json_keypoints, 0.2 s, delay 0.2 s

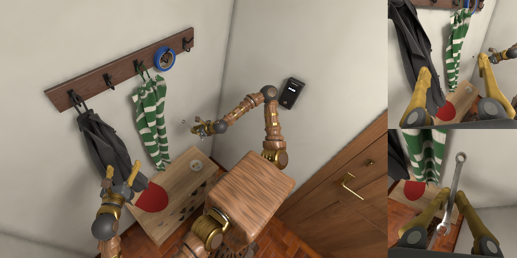R 470 -106 1252, 73 14 -67, 20 -98 2, 12. L 390 338 1495, 71 -69 -13, -64 -71 29, 100. Camera -28 393 2155, 44 -44 -79, -69 -72 1
{"right": {"points": [382.7, -122.4, 1333.2, 466.7, -90.4, 1252.2, 473.1, -121.8, 1252.7]}, "left": {"points": [304.6, 420.9, 1511.0, 351.1, 295.1, 1512.7, 428.1, 380.3, 1477.9]}}

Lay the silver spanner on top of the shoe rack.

{"right": {"points": [386.2, -83.5, 1234.8, 462.9, -55.3, 1146.3, 467.6, -75.1, 1146.5]}, "left": {"points": [304.7, 421.1, 1510.7, 350.8, 295.2, 1512.6, 428.2, 380.1, 1477.9]}}
